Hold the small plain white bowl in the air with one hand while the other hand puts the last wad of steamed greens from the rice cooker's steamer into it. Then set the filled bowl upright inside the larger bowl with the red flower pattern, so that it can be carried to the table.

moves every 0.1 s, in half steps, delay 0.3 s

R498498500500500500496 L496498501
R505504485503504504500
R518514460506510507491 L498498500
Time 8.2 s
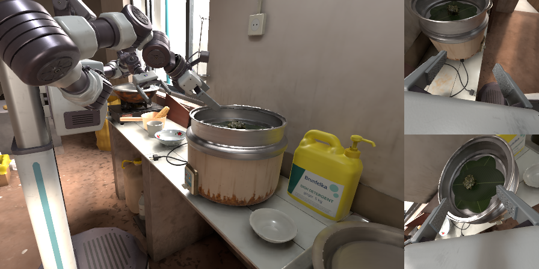C520 R513538431566559546528538412104e437503345 L458551503560553440423520440104e388529598

R531526432511516512500
R540540416513520516490
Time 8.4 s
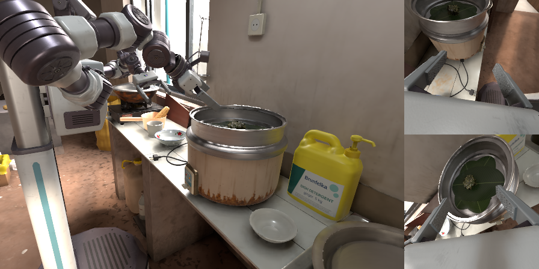C520 R514538430566560546528538412100e437503345 L458551503560553440423520440104e387529598

R543552410514524520500
R543562410514528520489
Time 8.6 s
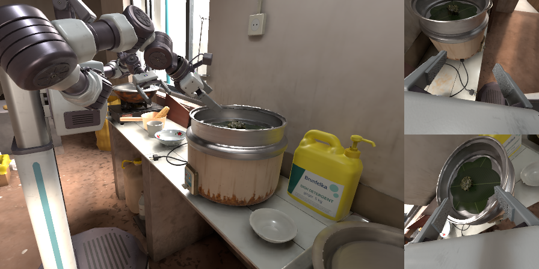C520 R516540426566560545523541412093e436505344 L458551503560553440423520440104e387528598

R538570417516528519500
R534576424516530519488
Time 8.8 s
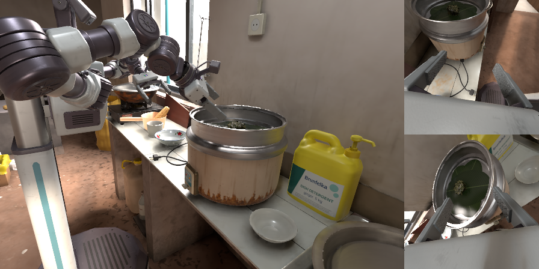C520 R520544417565562544514547413086e433509342 L458551503560553440423520440104e388529598

R530584429517530521500
R526590436517530521488
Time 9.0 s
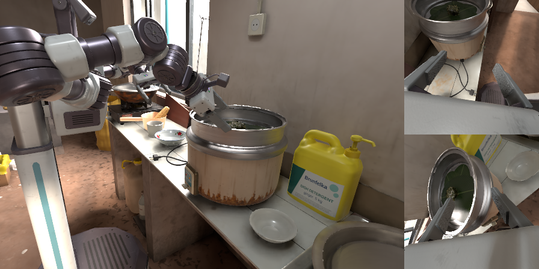C520 R524549411564564542506551414081e432512341 L458551503560553440423520440104e388529598

R523596442518530521500
R522600449518530519488
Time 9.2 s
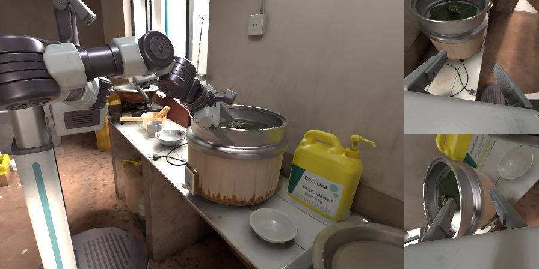C520 R528559401564567539490557418070e431514340 L458551503560553440423520440104e387529598

R521604453516530519500
R522604457516530519488
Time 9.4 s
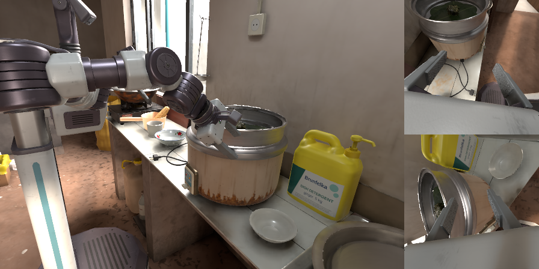C520 R531568395562569537478560423061e431516340 L458551503560553440423520440104e387529598

R523606461516530519500
R523604465516530519489
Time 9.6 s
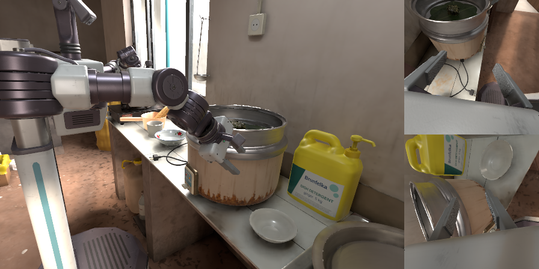C520 R533576391562570535469563428057e433519340 L458551503560553440423520440104e387529598

R526602466516530519500
R528598468516530517492e556536513
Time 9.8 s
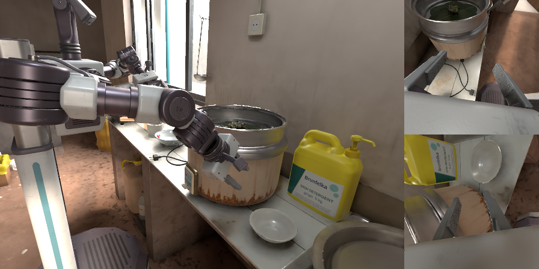C520 R536589386560573533455564438045e436521340 L458551503560553441423520440104e387529598

R529584472513526514500e554534516
R526566476511522512500e544526514
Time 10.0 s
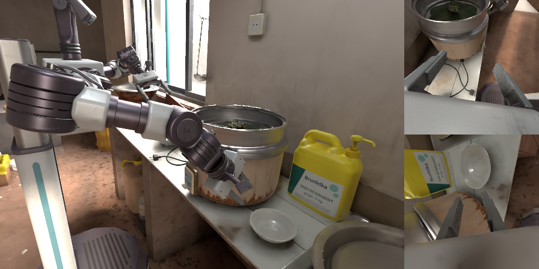C520 R539600382558575531445564447037e440523341 L458551503560553441423520440104e387529598

R515542485506514509500
R505518493
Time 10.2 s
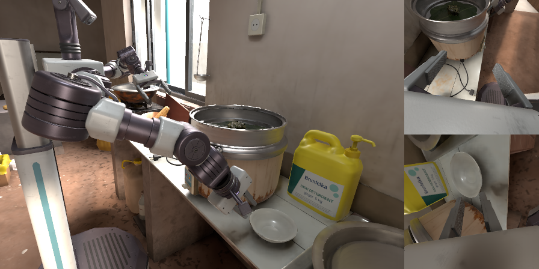C520 R541608380557577530438564454033e445527342 L458551503560553441423520440104e387529598

R500500498500502500500
hold
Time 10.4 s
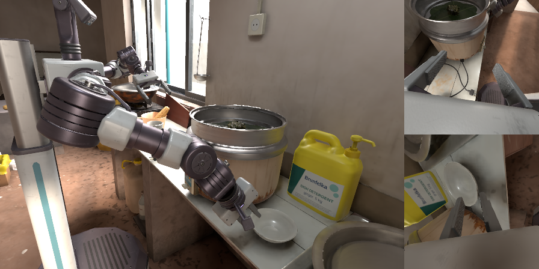C520 R545616377555578529431562463032e450529343 L458551503560553440423520440104e387529598

hold
hold
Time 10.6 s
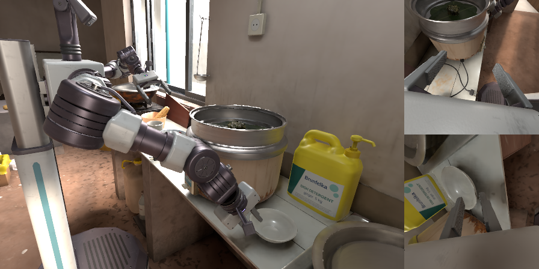C520 R545618376555579528430561464032e452530344 L458551503560553440423520440104e387529598

hold
R496496503
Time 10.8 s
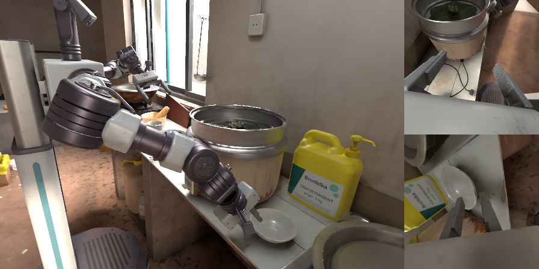C520 R545618376555579528430562464032e452530344 L458551503560553440423520440104e387529598

hold
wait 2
R510526510500500500497
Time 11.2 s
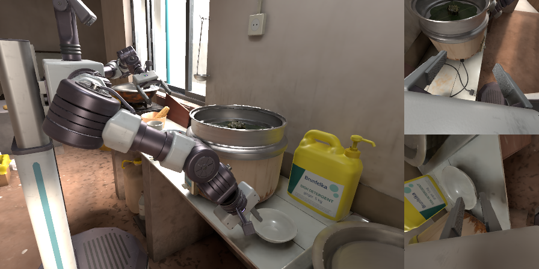C520 R545618376555579528430562464032e452530344 L458551503560553440423520440104e387529598

R522554520
R528564525
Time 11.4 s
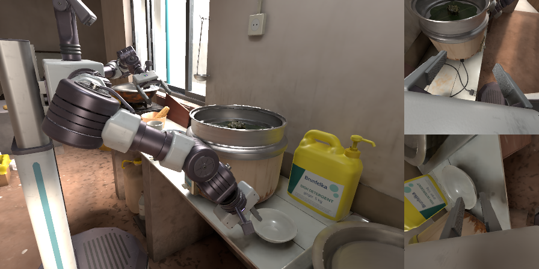C520 R545617376555579528430562464032e452530344 L458551503560553440423520440104e387529598

R524548518
R512526510
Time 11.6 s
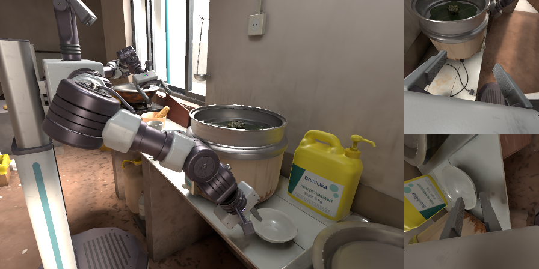C520 R546619377555579528430562464032e453531344 L458551503560553440423520440104e387529598

R503506504
hold
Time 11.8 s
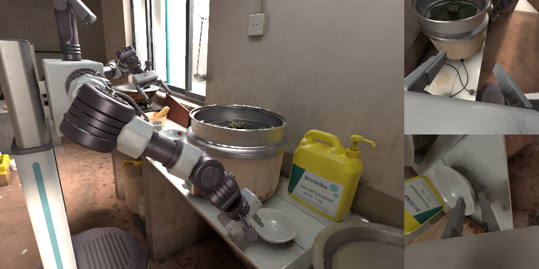C520 R549626379555579528430561464029e459533347 L458551503560553441423520440104e387529598

hold
hold
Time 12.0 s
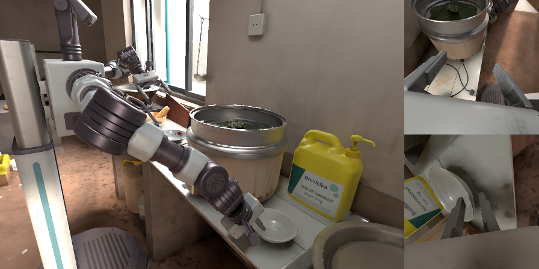C520 R551629380554579528430561464029e462534349 L459551503560553440423520440104e387529598

R498498502500500500471
hold
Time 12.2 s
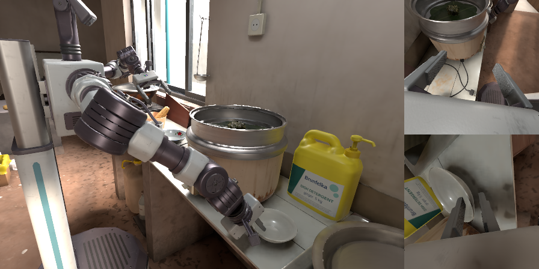C520 R551629380555579528430562464029e462534349 L458551503560553440423520440104e387529598

hold
hold
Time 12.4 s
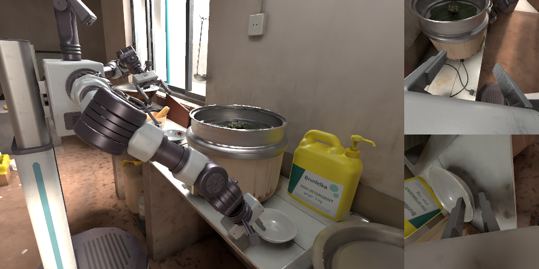C520 R551629380555579528430562464029e462534349 L458551503560553440423520440104e387529598

hold
hold
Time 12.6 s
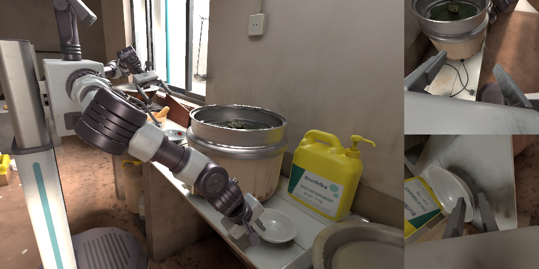C520 R551629381555579528430561464024e462534349 L458551503560553440423520440104e387529598

hold
hold
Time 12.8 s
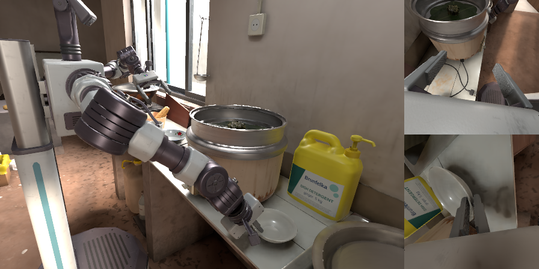C520 R551629381555579528430561464007e462534349 L458551503560553440423520440104e387529598

hold
hold
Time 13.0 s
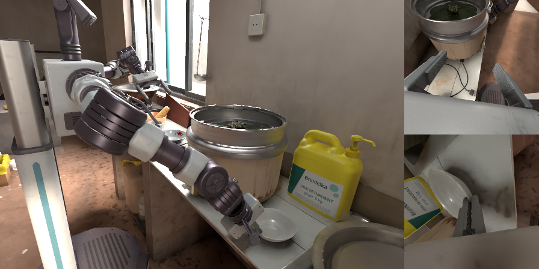C520 R551629381555579528430561464004e462534349 L458551503560553440423520440104e387529598

R498484498
R496460499
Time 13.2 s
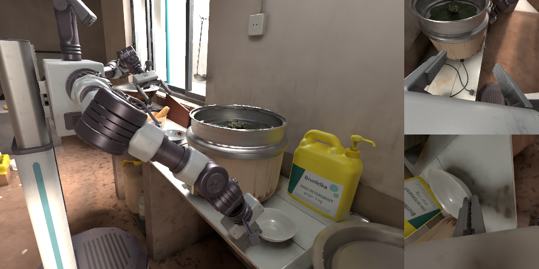C520 R551630381554579528430561464003e462534349 L458551503560553440423520440104e387529598

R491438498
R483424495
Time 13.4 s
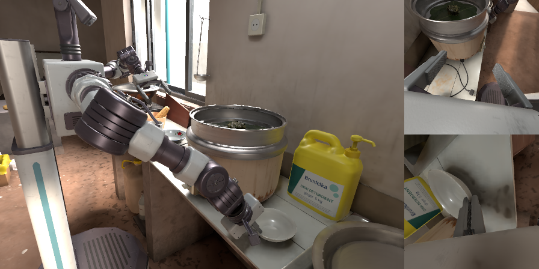C520 R551630381554579528429561464003e462534349 L458551503560553440423520440104e387529598

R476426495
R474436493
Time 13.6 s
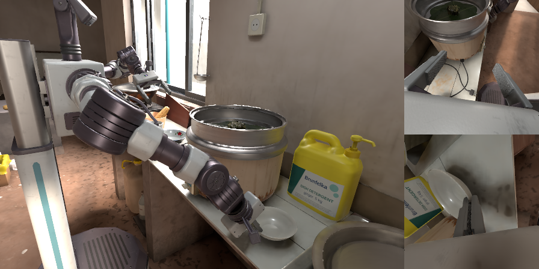C520 R551628381554579528429561464003e461534348 L458551503560553440423520440104e387529598

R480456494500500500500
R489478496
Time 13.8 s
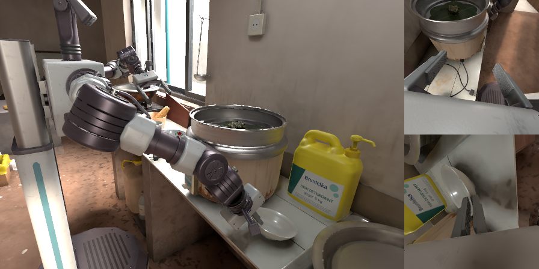C520 R550622380555579528430561464008e457532346 L458551503560553440423520440104e387529598

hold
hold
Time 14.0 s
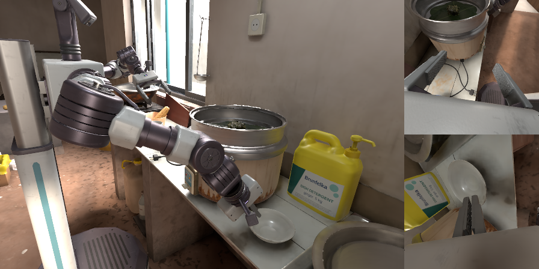C520 R547613379555579528430562464001e453530344 L458551503560553440423520440104e387529598

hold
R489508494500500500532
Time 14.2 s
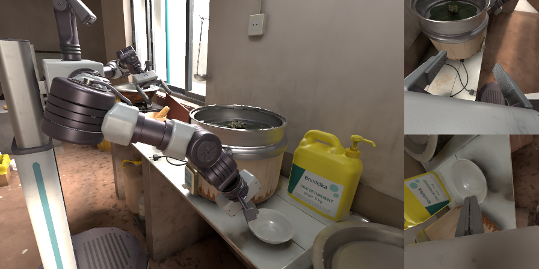C520 R546610379555579528430562464000e451529344 L458551503560553440423520440104e387529598

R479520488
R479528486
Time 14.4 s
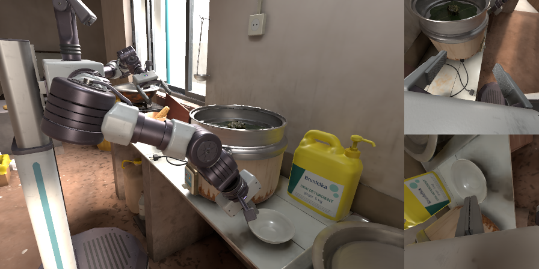C520 R546611379555579528430562464000e451529344 L458551503560553440423520440104e387529598

R488532490500500498522
R504550501
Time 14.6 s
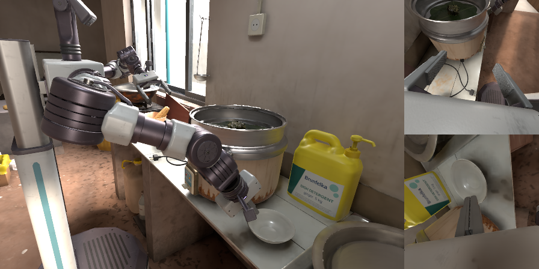C520 R546611379555579528430562464000e451529343 L458551503560553440423520440104e387529598

R520568510500500500500
R527566515
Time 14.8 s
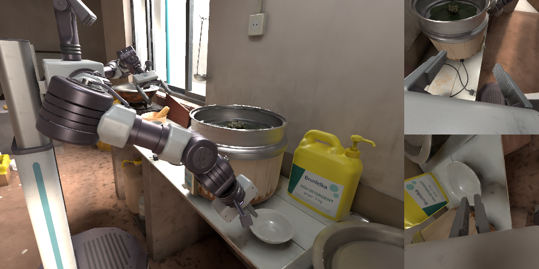C520 R543614377555579528430561464017e450529343 L458551503560553440423520440104e387529598

R525548513
R512524508
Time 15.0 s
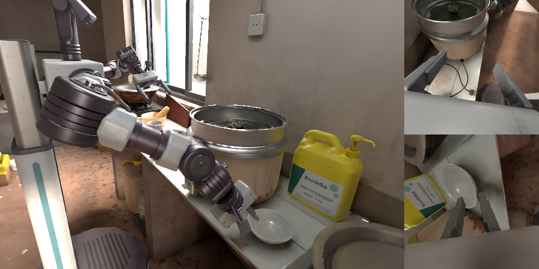C520 R543619377555579528430562464030e451530344 L458551503560553440423520440104e387529598

R503506504
hold
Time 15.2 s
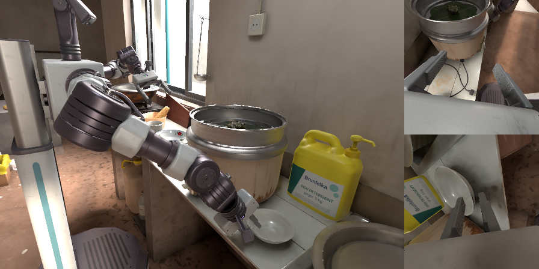C520 R547626378555579528430561464030e457532346 L458551503560553441423520440104e387529598

hold
hold
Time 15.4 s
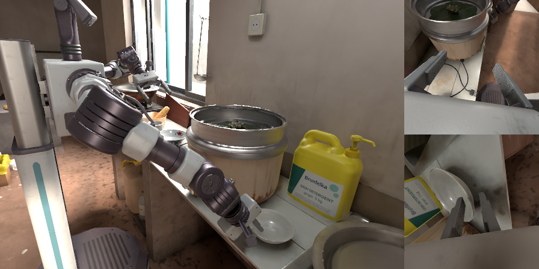C520 R549629379555579528430561464030e460533348 L458551503560553440423520440104e387529598

R498498500500500500470
hold
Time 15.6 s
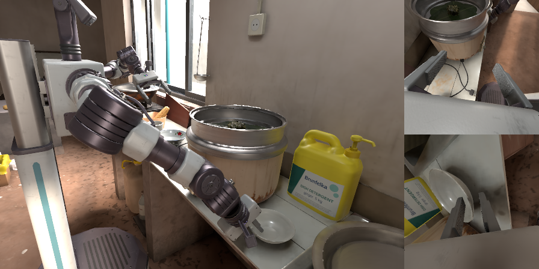C520 R548629379555579528430562464030e460534348 L458551503560553440423520440104e387529598

hold
hold
